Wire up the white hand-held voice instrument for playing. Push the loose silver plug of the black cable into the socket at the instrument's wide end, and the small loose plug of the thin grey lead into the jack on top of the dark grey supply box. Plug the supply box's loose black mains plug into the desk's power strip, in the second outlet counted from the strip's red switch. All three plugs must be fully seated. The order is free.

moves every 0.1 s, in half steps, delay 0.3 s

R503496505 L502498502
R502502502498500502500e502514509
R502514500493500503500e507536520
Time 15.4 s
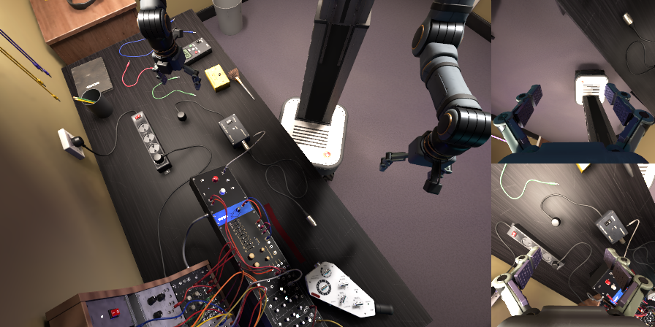C567 R435671398500600500597500475106e444573468 L593671316500600500403500525106e613634393

R501534494484498507500e511552527
R500552488473496511500e518568534
R501564484467496514500e523568539
R503566484463494513460
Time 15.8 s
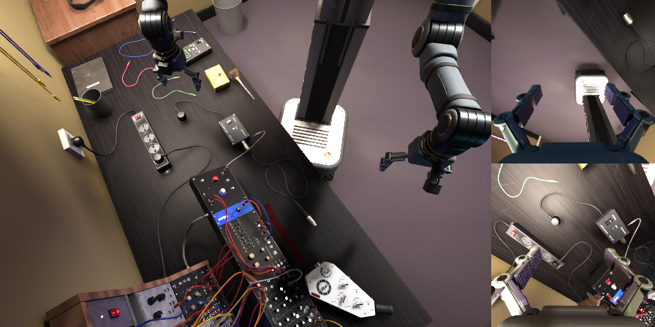C567 R435673397499600498597500475106e444576469 L593671316500600500403500525106e613634393

R504560491461494513460
R500550498461492513460
R497540508461492513464
R494530513459492513500
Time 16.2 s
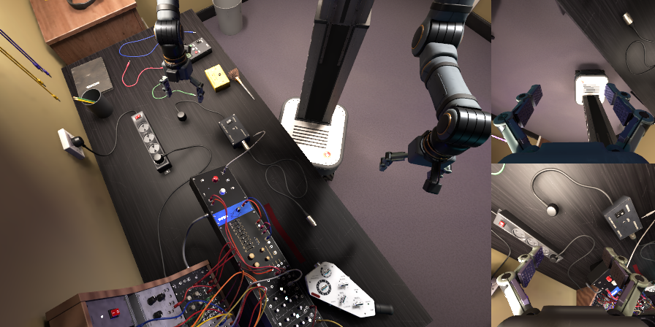C567 R435685394492597478598503478097e448587476 L593671316500600500403500525106e613634393

R490520521460490509500
R487512524460488505500
R488508530464484499500
R480498531462482497500
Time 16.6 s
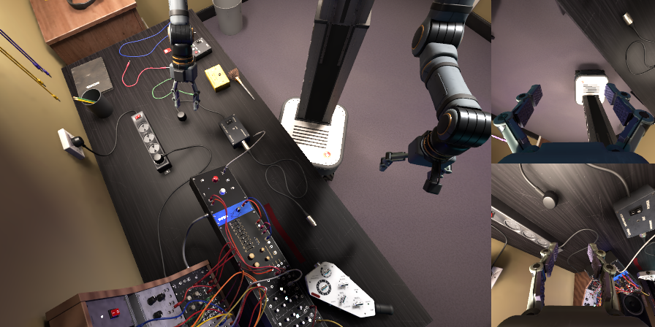C567 R434693395486588454598506481056e450589481 L593671316500600500403500525106e613634393

R468488529464480495500
R458482529467478494500
R460482527471476491500
R460482527474476489500
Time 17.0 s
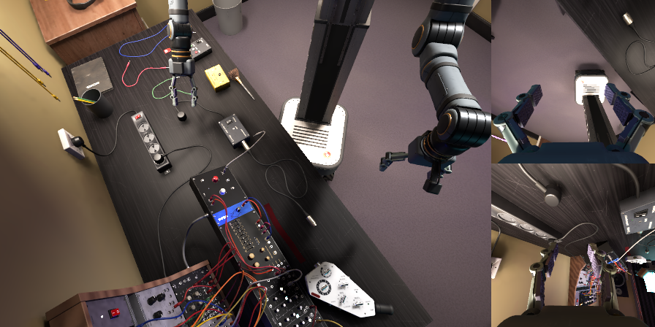C567 R430695400492574433600502490056e451588484 L593671316500600500403500525106e613634393

R467482522477480490500
R478486518485486493500
R490492510491492496500
hold
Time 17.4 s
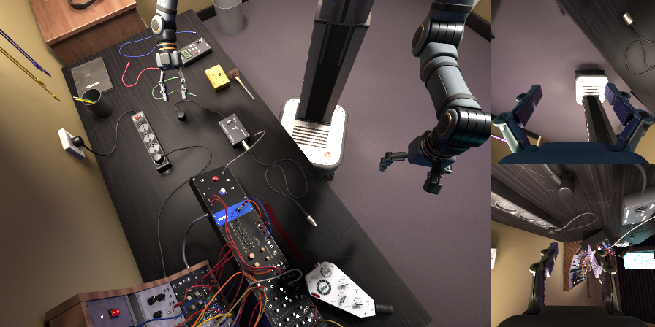C567 R422691404507560420600496506056e455594487 L593671316500600500403500525106e613634393

hold
hold
hold
hold
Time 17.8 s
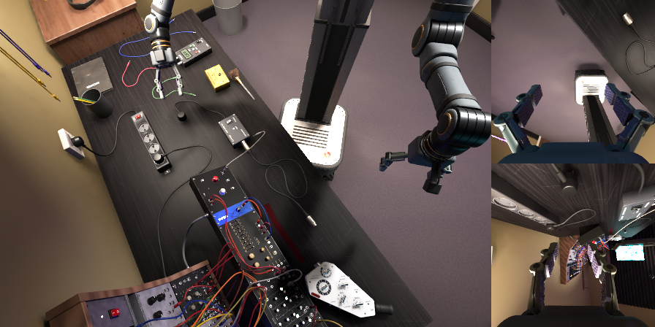C567 R419691406513555418599494511056e457600487 L593671316500600500403500525106e613634393

R502494502
R504492503
hold
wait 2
L504500501
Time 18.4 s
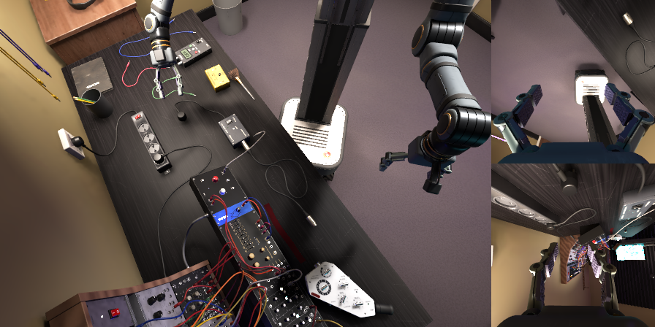C567 R419690406513555418599494511056e457599487 L593671316500600500403500525106e613634393

R502506500e502512498 L504508501e500508498
R502522500e502528498 L502522500e500522498
R504540503e502546498 L502540502e498538500
R504552503e507562497 L502554502e500548502
R502556502e509566498 L502558502e500550502
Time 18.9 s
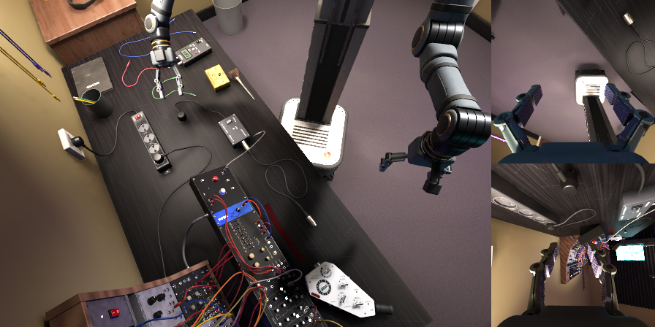C567 R419691406513555418599494511056e457600487 L593672316500600500403500525106e613634393

R502552500e505560497 L502554500e500548500
R502546500e500552498 L502546500e498548498
R502544502e498548498 L502544500e500548498
R502542502e498546500 L504544503e500548498
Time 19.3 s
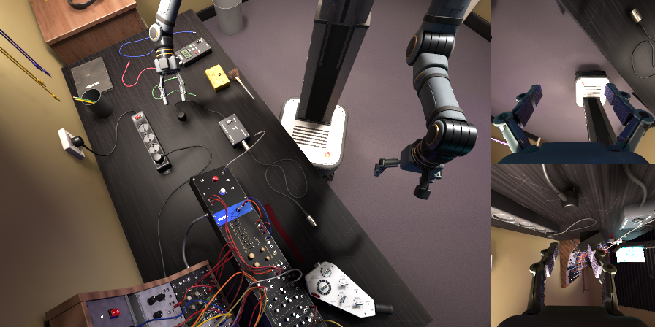C567 R419701406513555417599494511056e458610487 L593682316500600500403500525106e613642393

R504534503e492534501 L502536502e498546498
Re492516501 Le498532498
L502504500
hold
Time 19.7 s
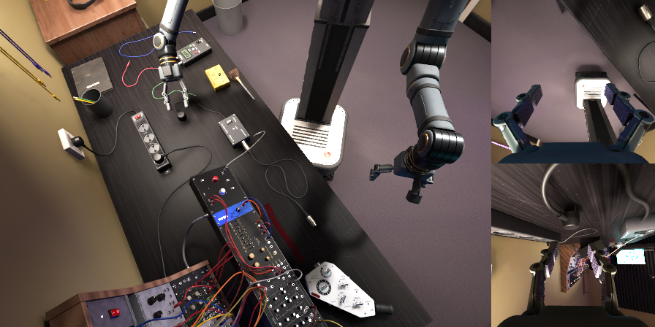C567 R419710406513555418599494511056e458619487 L593691316500600500403500525106e613651393

hold
R502498500
hold
hold
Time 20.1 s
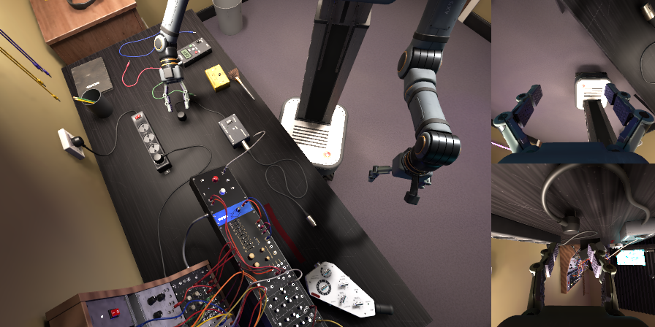C567 R419711406513555418599494511056e457620487 L593692316500600500403500525106e613655393

hold
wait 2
R502504502504502503500
R502510500505504505500
R500520500509506506500
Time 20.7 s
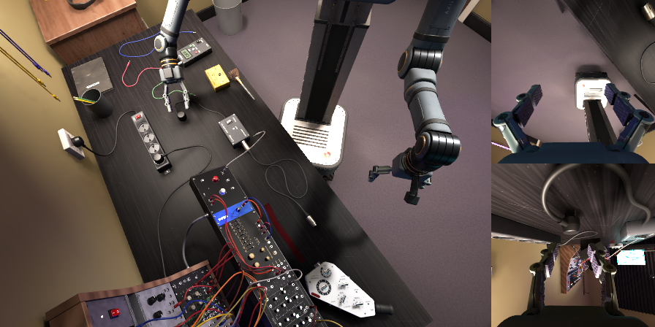C567 R419711406513555418599494511056e457621487 L593693316500600500403500525106e613655393

R500526498509506506500
R500528500507504505500
R502524500
R502518502
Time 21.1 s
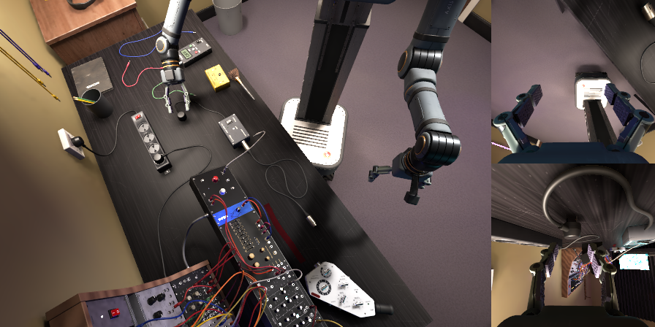C567 R419714406509559420600496508056e457621487 L593693316500600500403500525106e613655393

R504510503
R504504501
hold
hold
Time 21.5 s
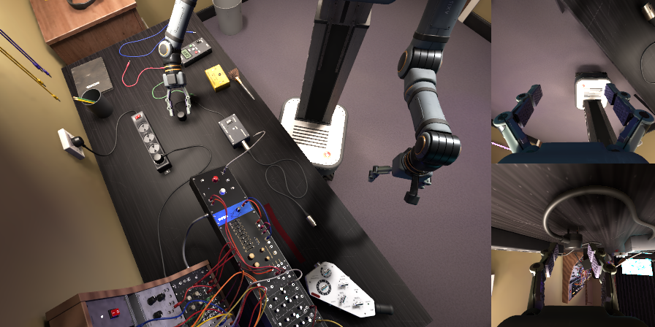C567 R419719406507560421600498507056e460626487 L593693316500600500403500525106e613655393

hold
R502496502500500500465
hold
hold
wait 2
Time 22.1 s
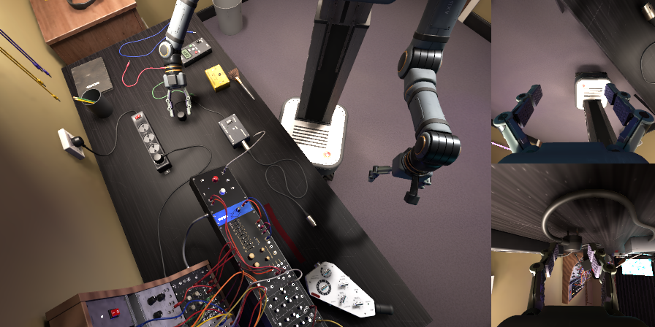C567 R419720406507561421600498507056e461628486 L593693316500600500403500525106e613655393

hold
hold
hold
hold
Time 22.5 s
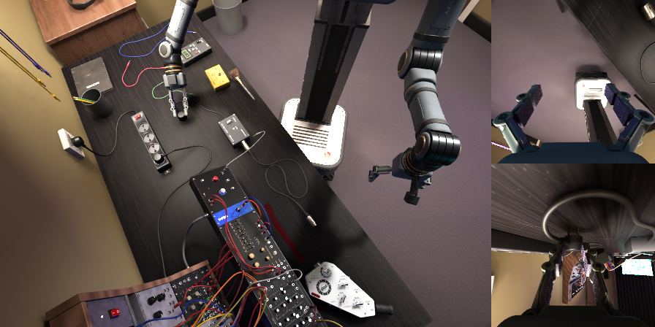C567 R419720406507561421600497507031e461627486 L593693316500600500403500525106e613655393

hold
R502490502
R500480500502502500500
R495468495504508501500
R488462486504514499500
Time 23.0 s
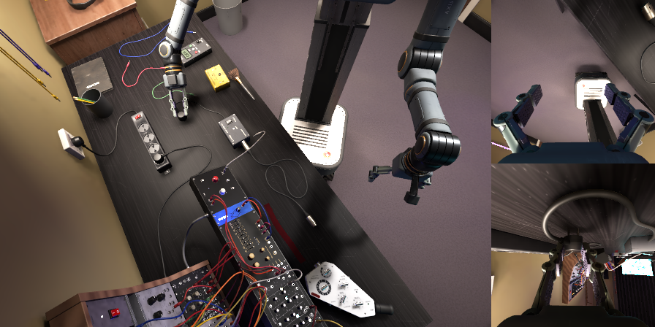C567 R419720406507561421600497507030e461627486 L593693316500600500403500525106e613655393

R480464476507524495500
R474470467509532496500
R470476464511538496500
R470478464511542496500
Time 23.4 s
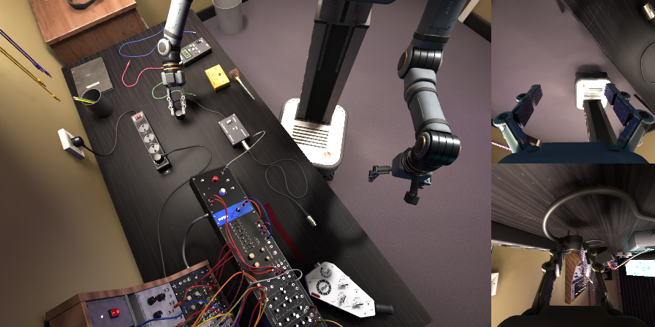C567 R418715405504562422600497502030e457620487 L593693316500600500403500525106e613655393

R469480468509544498500
R473480473506542501500
R477482480504540503500
R481482484501538504500
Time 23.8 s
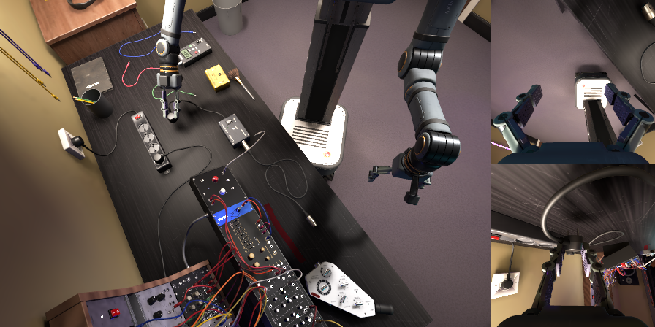C567 R412711398488567427598495479030e452613484 L593693316500600500403500525106e613655393

R483484485499538506500
R483482485496540509500
R484484487496542509500
R486484489496542511500
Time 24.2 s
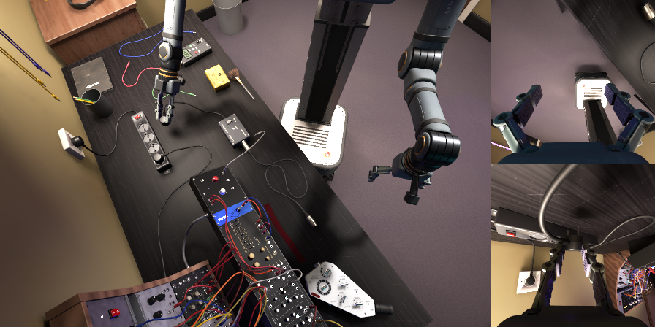C567 R407709393470570435589496454030e451612482 L593693316500600500403500525106e613655393

R486486487494542511500
R486488485494544511500
R487492483494544511500
R487494483494544509500
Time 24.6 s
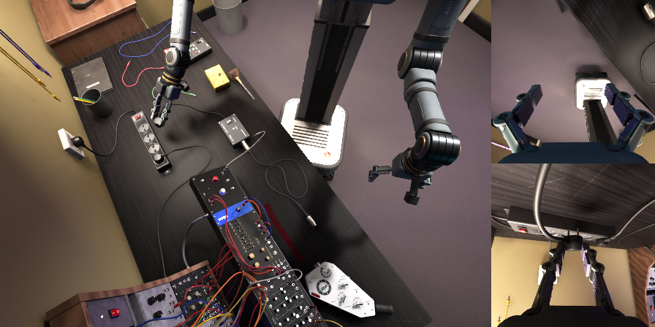C567 R403706390450566444574500433030e454619483 L593693316500600500403500525106e613655393

R483498481494544509500
R481500480495544507500
R479502480495544505500
R477504480495544505500
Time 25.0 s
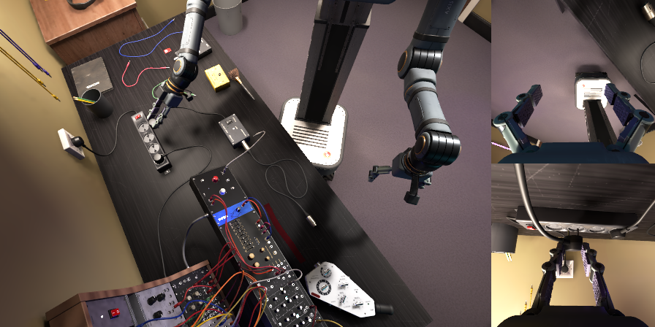C567 R400705387432561459553501415030e463635480 L593693316500600500403500525106e613655393

R478504478497544504500
R480504478499542504500
R486504479500536502500
R491506484500526502500
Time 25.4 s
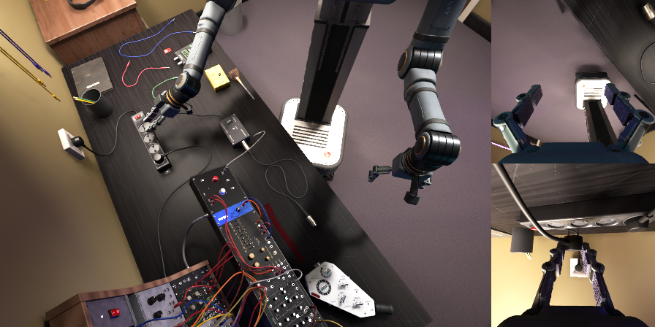C567 R395706384421557478527500404030e471648467 L593693316500600500403500525106e613655393

R496506491500516502500
R500506498
R502504500
hold
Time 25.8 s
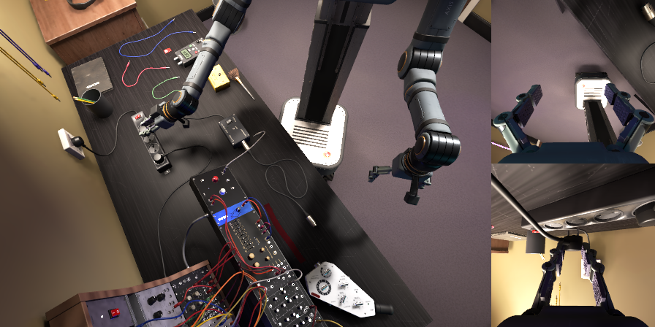C567 R392707379417556497504499400030e476652451 L593693316500600500403500525106e613655393

hold
hold
hold
hold
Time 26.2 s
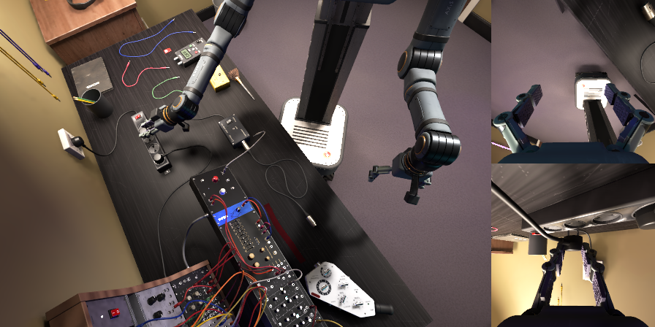C567 R392709379417556499501500400030e477652447 L593693316500600500403500525106e613655393

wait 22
R502498500498502498500
R502500498499502496500
R500504498499502496500
R502506498499502496500
R502506500
R502504500
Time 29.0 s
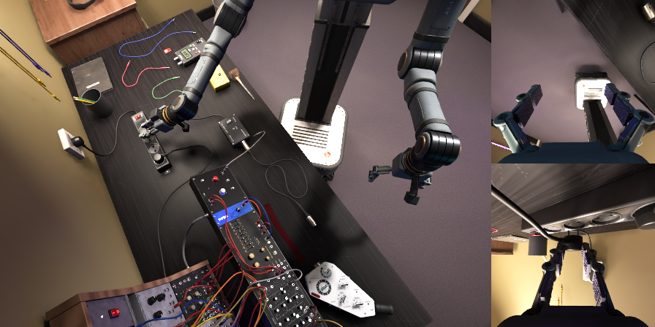C567 R391709379418557499500499400030e477652447 L593693316500600500403500525106e613655393

hold
hold
hold
hold
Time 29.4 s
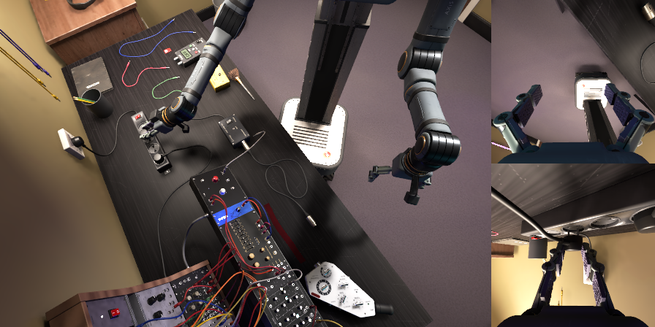C567 R391711378419559500499499400030e477652445 L593693316500600500403500525106e613655393

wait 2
R504498503
R504500503
R504502501
R502504500
R502504500
R502506502
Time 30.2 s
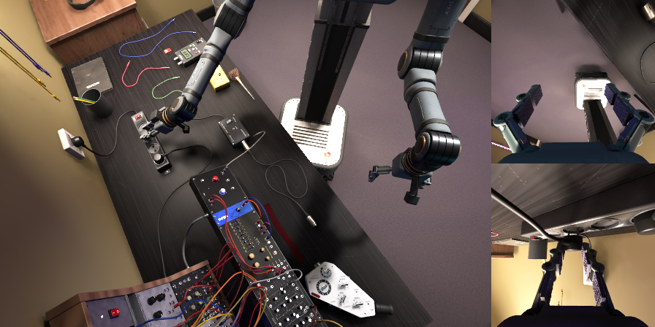C567 R391711378419559500499499400030e477652445 L593693316500600500403500525106e613655393

hold
hold
hold
R504500501
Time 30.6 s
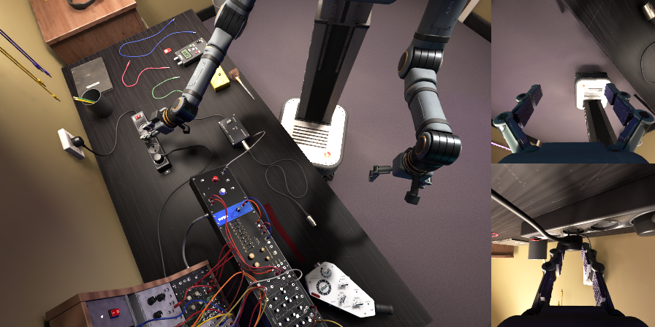C567 R392712378419558500499498400030e477652445 L593693316500600500403500525106e613655393

R506498501
R504496501
hold
R504494503
R504498503
R504502503
